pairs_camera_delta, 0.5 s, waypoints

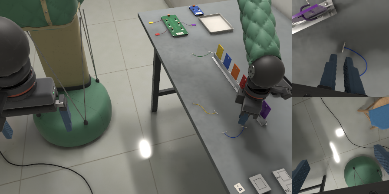R -223 65 525, -2 67 74, -99 11 -13, 110. L 317 71 828, -2 67 74, -35 69 -63, 13. Camera 695, 2 -67 -74

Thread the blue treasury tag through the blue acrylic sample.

R: position x=-1 y=-1 z=+0 rotation rx=-0.1 ry=+0.1 rz=-0.1 | L: position x=-2 y=+19 z=+19 rotation rx=-0.1 ry=+0.7 rz=+1.0
